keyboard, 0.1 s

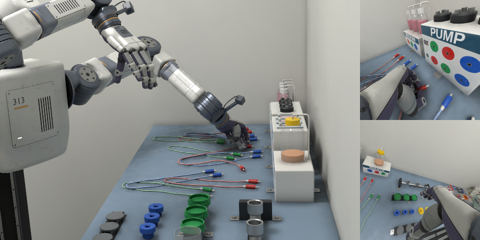R -125 269 1451, 0 100 0, 78 0 -63, 96, tips 15 -12 123, 21 106 124, 4 106 125, -13 107 122, -28 104 102. L 198 615 1951, 40 90 -16, -37 0 -93, 0, tips 18 -35 106, 19 -56 108, 6 -44 66, -9 -40 59, -21 -40 54. Base. Camera 614, -1 25 97, 100 5 0

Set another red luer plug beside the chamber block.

L> a1 r13 s1 middle 0 0 -1
